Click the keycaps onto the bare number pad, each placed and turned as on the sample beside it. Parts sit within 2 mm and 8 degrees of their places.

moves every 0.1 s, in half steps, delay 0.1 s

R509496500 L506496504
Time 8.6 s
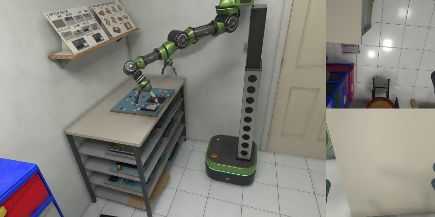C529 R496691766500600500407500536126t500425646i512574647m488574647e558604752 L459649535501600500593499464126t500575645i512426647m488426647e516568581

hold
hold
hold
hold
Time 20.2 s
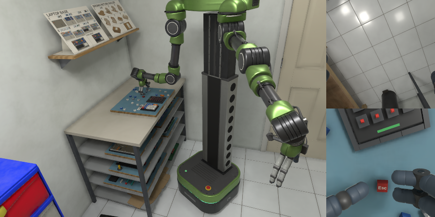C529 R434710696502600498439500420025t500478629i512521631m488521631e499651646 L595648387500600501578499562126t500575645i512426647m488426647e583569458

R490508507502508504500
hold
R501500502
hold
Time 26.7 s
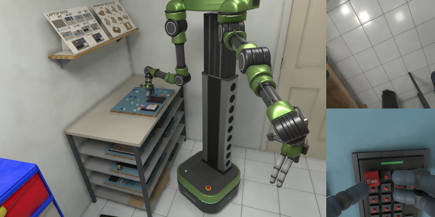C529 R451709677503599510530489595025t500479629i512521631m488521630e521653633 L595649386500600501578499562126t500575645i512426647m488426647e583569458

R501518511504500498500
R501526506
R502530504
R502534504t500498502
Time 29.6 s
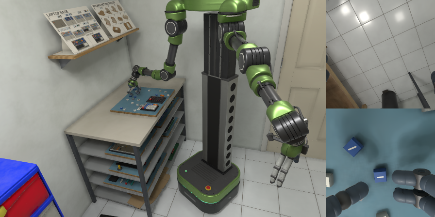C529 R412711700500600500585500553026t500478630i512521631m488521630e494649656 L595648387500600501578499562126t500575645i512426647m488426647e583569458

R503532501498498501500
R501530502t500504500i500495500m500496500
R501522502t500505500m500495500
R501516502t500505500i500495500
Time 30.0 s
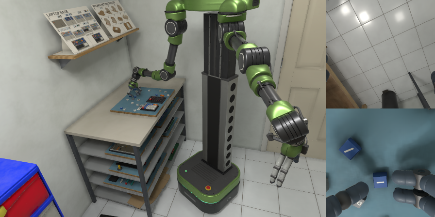C529 R412715700500600500584500554025t500478630i512520631m488521630e493649656 L595648387500600501578499562126t500575645i512426647m488426647e583569458

Rt500505500i500495500m500495500
Rt500505500i500495500m500495500
R501500502t500501499i500499499m500499500
R501496502t500503498i500498498m500499499
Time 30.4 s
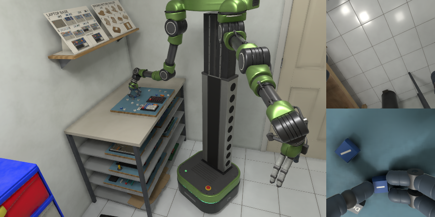C529 R412717700500600500584500554013t500485630i512514631m488515631e493649656 L595648387500600501578499562126t500575645i512426647m488426647e583569458

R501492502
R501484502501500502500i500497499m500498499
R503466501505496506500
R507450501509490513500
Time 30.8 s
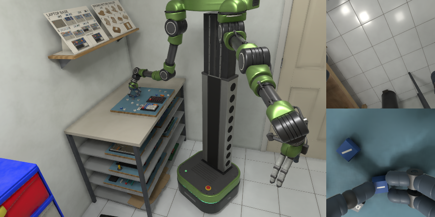C529 R412716700500600500584500554012t500485629i512514630m488515630e493649656 L595648387500600501578499562126t500575645i512426647m488426647e583569458

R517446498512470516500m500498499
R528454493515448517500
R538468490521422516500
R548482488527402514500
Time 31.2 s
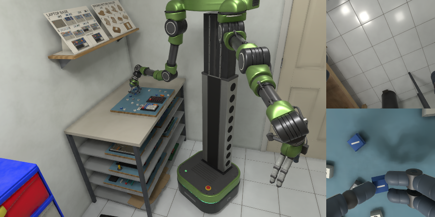C529 R414708700492600505577503564011t500486629i512513630m488514630e498650653 L595649387500600501578499562126t500575645i512426647m488426647e583569458

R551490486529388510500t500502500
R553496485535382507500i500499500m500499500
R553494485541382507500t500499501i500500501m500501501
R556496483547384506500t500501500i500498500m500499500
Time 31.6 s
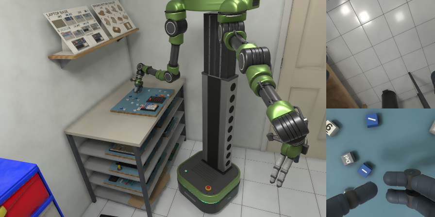C529 R421706698480597513530493595007t500488628i512512630m488513629e502652650 L595648387500600501578499562126t500575645i512426647m488426647e583569458

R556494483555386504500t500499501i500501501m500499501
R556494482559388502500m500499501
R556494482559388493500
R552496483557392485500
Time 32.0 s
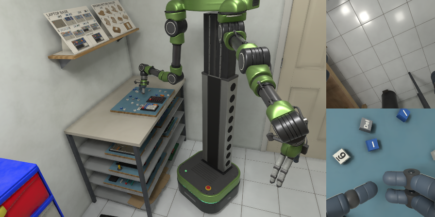C529 R430705695465591523471466589007t500488629i512511630m488512630e510653643 L595649387500600501578499562126t500575645i512426647m488426647e583569458

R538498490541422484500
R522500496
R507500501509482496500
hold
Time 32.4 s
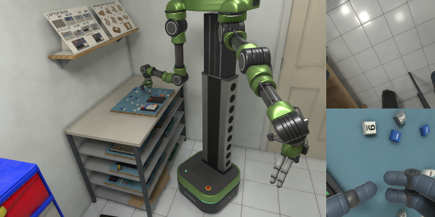C529 R437704693459587528432450554008t500487629i512512631m488512631e517653637 L595649386500600501578499562126t500575645i512426647m488426647e583569458

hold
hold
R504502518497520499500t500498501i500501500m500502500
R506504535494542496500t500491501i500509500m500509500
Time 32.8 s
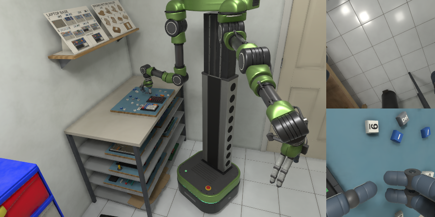C529 R436704693458587528431450552008t500487629i512512631m488512631e517653637 L595648387500600501578499562126t500575645i512426647m488426647e583569458

R508508558489568496500t500491500
R510510575485588496500
R513512585478600500500
R515512590471604501500
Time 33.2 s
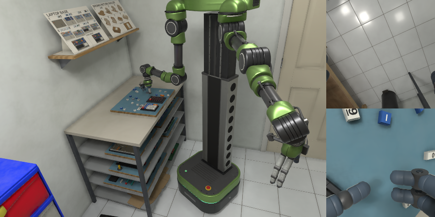C529 R438705700469589535449454573024t500479630i512520631m488520631e513653640 L595649386500600501578499562126t500575645i512426647m488426647e583569458

R516512592462604499500
R517510594454604498500
R515508595449604496500
R517508594446602495500
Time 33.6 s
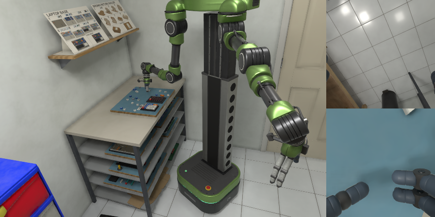C529 R441707715491596527505473596026t500478629i512521631m488521631e502651654 L595649387500600501578499562126t500575645i512426647m488426647e583569458

R514514584452592497500
R513522567460574500500
R510520544474548502500
R507514523487526500500
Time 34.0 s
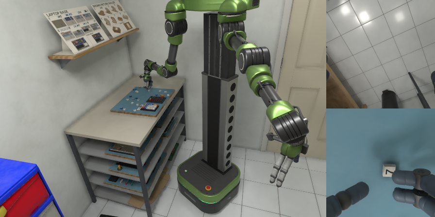C529 R443709726500600506547495588026t500478629i512521631m488521631e497647667 L595648387500600501578499562126t500575645i512426647m488426647e583570458

hold
hold
hold
hold
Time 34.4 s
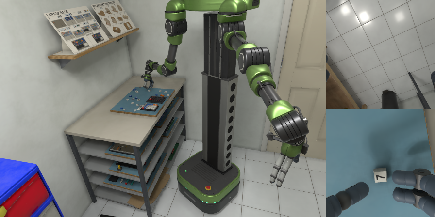C529 R444711729500600500557500582026t500478629i512521631m488521631e497646670 L595648387500600501578499562126t500575645i512426647m488426647e583570458

R501512502
R501524502501500502500
R501530502
R500530500t500504500i500496500m500496500
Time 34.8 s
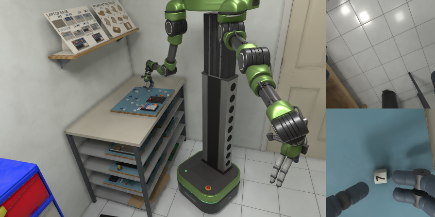C529 R444713729500600500557500582026t500478629i512521631m488521631e497646670 L595648387500600501578499562126t500575645i512426647m488426647e583570458

R501522502t500505500i500495500m500495500
R501516502i500495500m500495500
Rt500505500i500495500m500495500
Rt500503500i500498500m500498500
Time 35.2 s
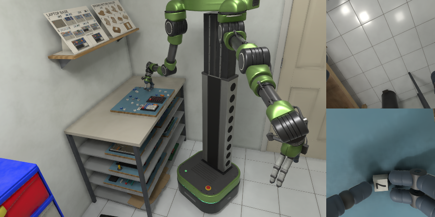C529 R444717729500600500557500582017t500482629i512517631m488517631e497645670 L595648387500600501578499562126t500575645i512426647m488426647e583570458

R501500502t500502499i500498499m500498499
R500496500t500502499i500498499m500498499
R500492500t500503499i500497499m500497499
R500484500t500503499
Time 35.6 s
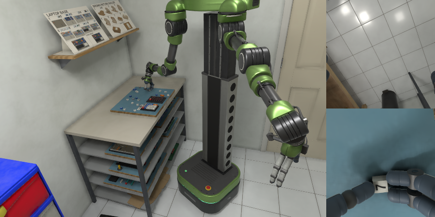C529 R444717729500600500557500582013t500485629i512515630m488514630e497645671 L595648387500600501578499562126t500575645i512426647m488426647e583570458

R503468496500502500500
R505452488500508500500m500497499
R511452468500522500500
R517460443500540500500
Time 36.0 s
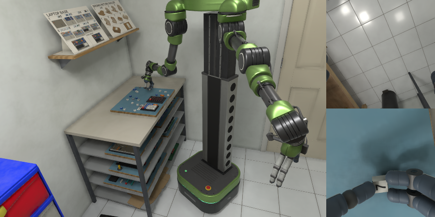C529 R444713728500600500557500582011t500485629i512514631m488514631e497646669 L595648387500600501578499562126t500575645i512426647m488426647e583570458

R525476410498560501500
R531488387498576501500
R537494371498586501500
R538498363498590501500
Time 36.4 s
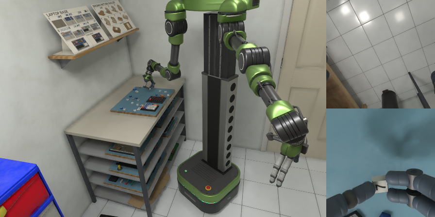C529 R447708717500600501578500563011t500485629i512514631m488514631e506651654 L595648387500600501578499562126t500575645i512426647m488426647e583570458

R539498361498590501500
R539500361498592501500
R538500363498592501500
R537502366498590501500
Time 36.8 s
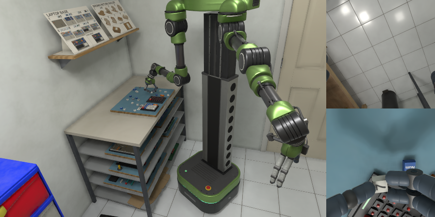C529 R453707694500600500598500519011t500485629i512514631m488514631e522653629 L595649386500600501578499562126t500575645i512426647m488426647e583569458

R532504384501578502500
R526508407501564502500
R516508441499542503500
R506506472499522503500
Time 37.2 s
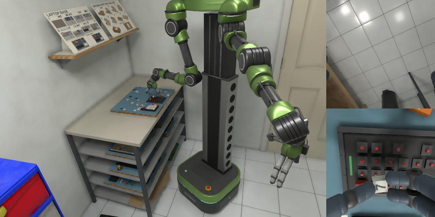C529 R458708675501600500597499474011t500485629i512514631m488514631e542647617 L595649386500600501578499562126t500575645i512426647m488426647e583569458

hold
hold
hold
hold
